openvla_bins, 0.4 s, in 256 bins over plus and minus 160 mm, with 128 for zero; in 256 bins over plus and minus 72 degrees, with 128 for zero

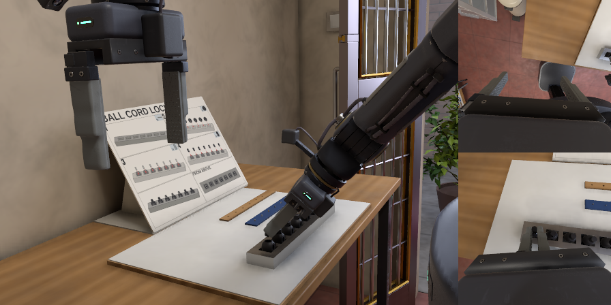R 79 133 799, -59 71 37, 33 -21 92, 10. L -83 -10 424, 5 98 20, 45 -20 87, 110. Camera 369, -5 -98 -20

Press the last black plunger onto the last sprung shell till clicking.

128 136 130 128 128 128 17 128 128 128 128 128 128 255
